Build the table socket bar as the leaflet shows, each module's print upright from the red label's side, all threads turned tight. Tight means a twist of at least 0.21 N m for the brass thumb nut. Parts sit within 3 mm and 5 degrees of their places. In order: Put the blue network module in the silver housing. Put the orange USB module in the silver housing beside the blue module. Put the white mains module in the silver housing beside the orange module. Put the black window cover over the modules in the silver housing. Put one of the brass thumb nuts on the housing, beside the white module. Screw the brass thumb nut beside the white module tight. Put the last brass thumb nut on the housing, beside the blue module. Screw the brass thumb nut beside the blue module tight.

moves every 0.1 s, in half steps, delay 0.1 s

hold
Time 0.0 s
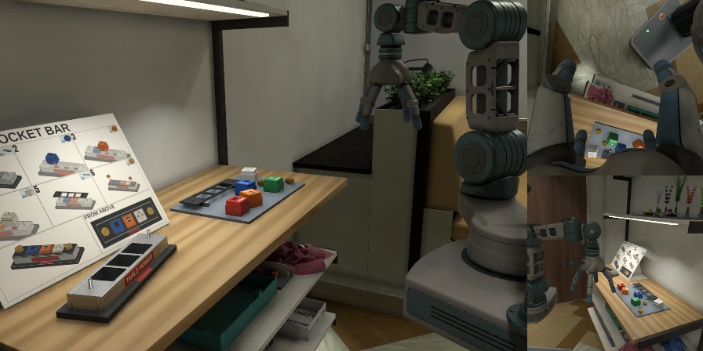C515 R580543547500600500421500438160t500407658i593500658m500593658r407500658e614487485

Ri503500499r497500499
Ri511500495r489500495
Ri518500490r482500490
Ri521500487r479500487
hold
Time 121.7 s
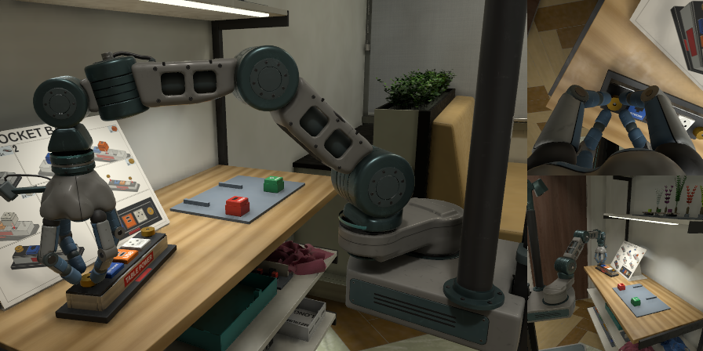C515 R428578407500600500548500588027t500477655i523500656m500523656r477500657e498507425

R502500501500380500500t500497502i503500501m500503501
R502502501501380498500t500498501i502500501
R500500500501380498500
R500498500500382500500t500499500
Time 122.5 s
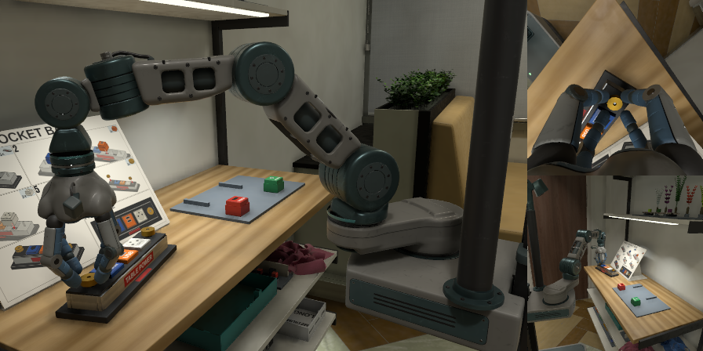C515 R428578407499600500405499532034t500473657i527500657m500526657r474500657e496506430

R500500500501382498500
R500500503501382498500
R502500501500382500500
R500500500500382500500
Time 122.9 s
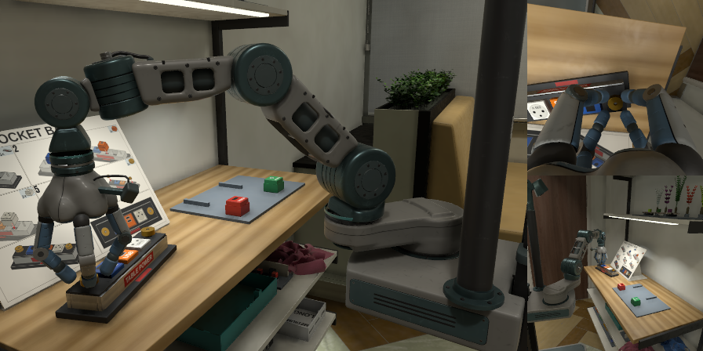C515 R428578407500600500415500448034t500473657i527500657m500526657r474500657e495506432

R500500500500382500500
R500500500500380500500
R500500500500380500500
R500500500500382500500
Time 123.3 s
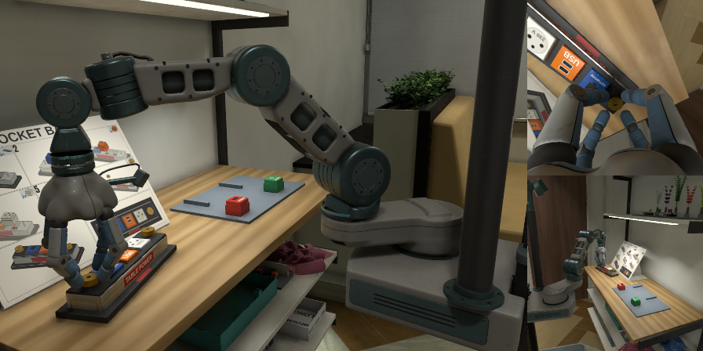C515 R428578407500600500485500401034t500473657i527500657m500526657r474500657e495507434

R500500500500382500500
R500498500500382500500
R500498500502380501500
R500500500502380501500
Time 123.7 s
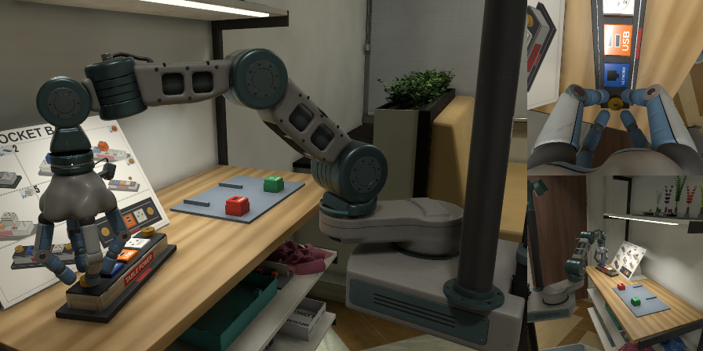C515 R428578407500600500566500425034t500473657i527500657m500526657r474500657e494508437

R502500501500382500500
R502500501500390500500
R500500500500430500500
R500500500500472500500
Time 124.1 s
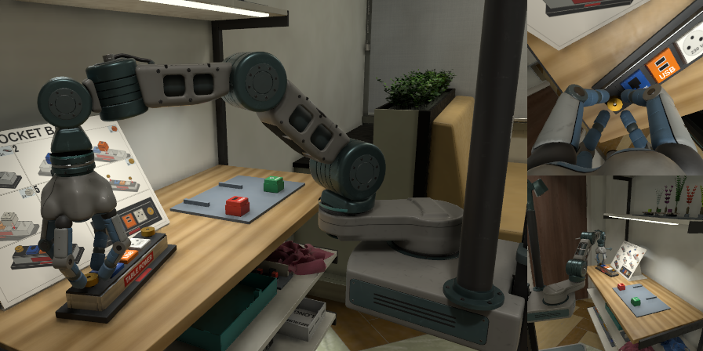C515 R428578407500600500600500496034t500473657i527500657m500526657r474500657e493509438

hold
hold
R500506500t500505500i495500500m500496500r505500500
R500514500
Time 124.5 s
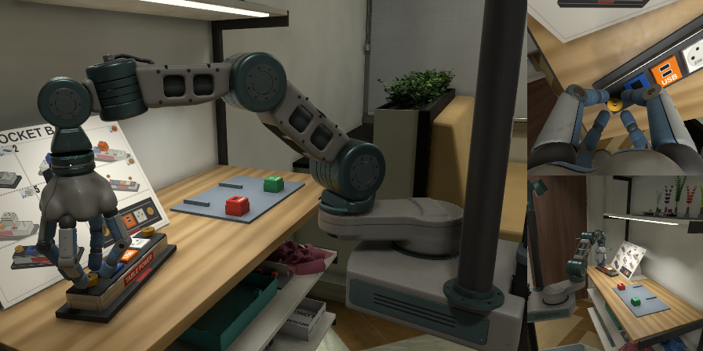C515 R428579407500600500600500501034t500473657i527500657m500526657r474500657e493509438

R500512500r505500500
R500504500500510500500t500501500r501500500
R500500500500550500500t500504498i493500497m500494498r507500497
R500500500500592500500t500508496i487500494m500488494r513500493
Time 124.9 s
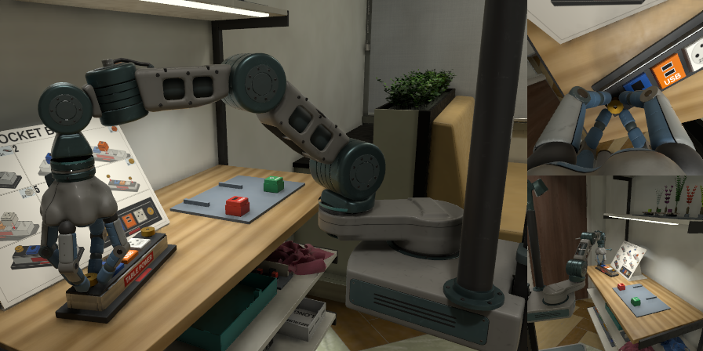C515 R428580407500600500600500494026t500478657i522500657m500523657r478500658e493510438

R500500500500614500500t500507497i490500495m500489495r512500495
R500498500500618500500t500507497i489500495m500489495r512500494
R500498500499620502500t500509496i486500493m500486493r515500493
R500498500499620502500t500510495i483500491m500484492r517500491
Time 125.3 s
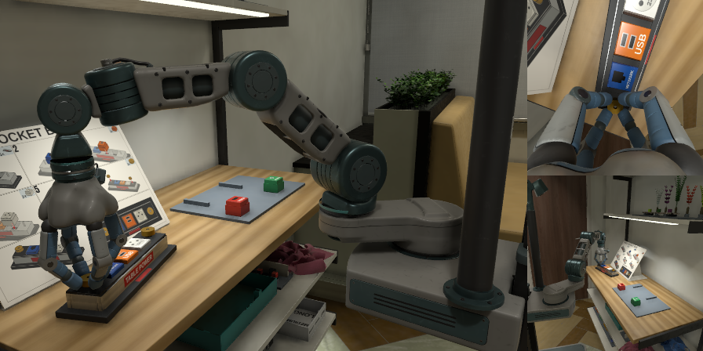C515 R428581407500600500564500423021t500480656i520500656m500521656r480500656e493509437

R500498500500620500500t500511494i481500490m500482490r519500490
R500498500500618500500t500513494i479500489m500480489r521500489e504494483
R500498500500618500500r521500488
R500498500500620500500t500513494i479500488m500479489r522500488
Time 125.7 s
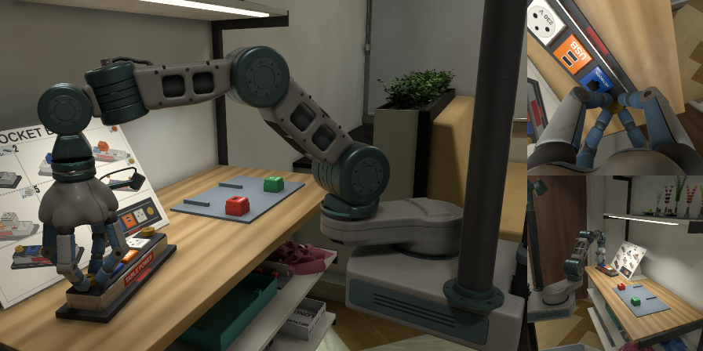C515 R428581407500600500483500401020t500481656i520500656m500520656r480500656e494507435

R499498502500620500500
R499498502500620500500
R499498502499618502500t500512494i480500489m500481490r520500489
R499498502499618502500
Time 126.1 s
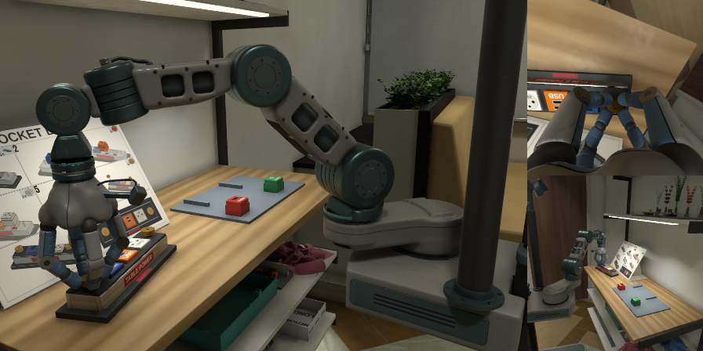C515 R428581407500600500413500450020t500481656i520500656m500520656r481500656e495507432

R499498502500620500500
R499498502500620500500
R499498502499620502500
R499498502499620502500
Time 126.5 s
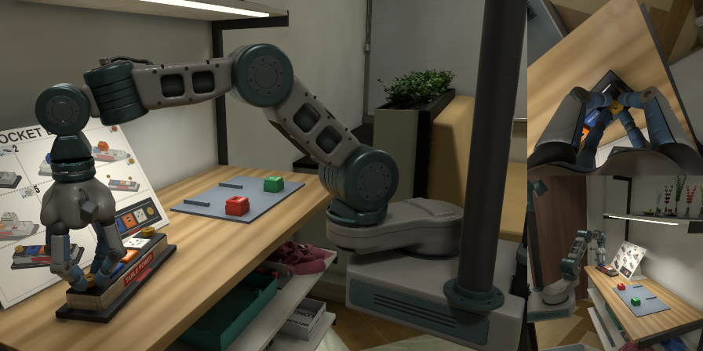C515 R428581407500600500406500534020t500481656i520500656m500520656r480500656e496506430

R499498502500620500500
R499498502500618500500
R499498502500618500500i481500489m500482490
R499498502499620502500
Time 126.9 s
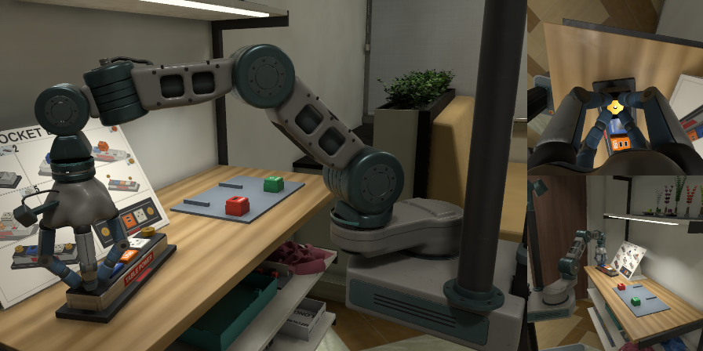C515 R428581407500600500465500594020t500481656i520500656m500520656r480500656e496507428

R499498502499620502500e507504485
R499498502500620500500
R499498502500620500500
R499498502500610500500
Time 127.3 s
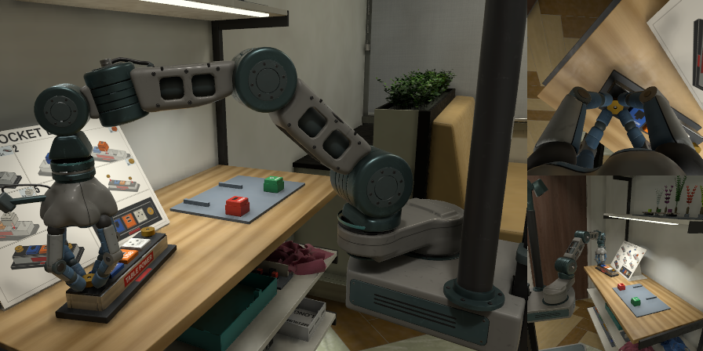C515 R428581407500600500550500587020t500481656i519500656m500520656r480500656e497508425

R502498501502570501500
R502498501502528501500
Rt500509495i484500492m500484492r517500491
Rt500507497i487500494m500488494r513500494
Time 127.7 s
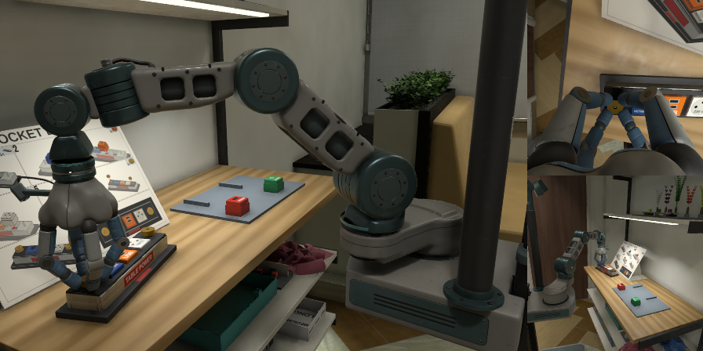C515 R428581407499600500581500558020t500481656i519500656m500520656r480500656e498508424

Rt500506498i490500496m500491496r510500496
R499496502t500502499i497500498m500497498r504500498
R499494502t500499500i501500500m500501500r499500500
R499488502t500497500i503500500m500503500r497500500
R502484501500492500500i503500500
R502490501500450500500r499500499
